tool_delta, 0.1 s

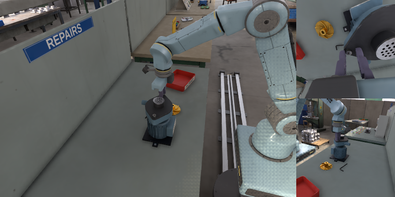R 41 465 655, 0 100 0, -41 0 -91, 22. Camera 648, -3 61 79, 100 6 0

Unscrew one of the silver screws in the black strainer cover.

R500500500499500500500
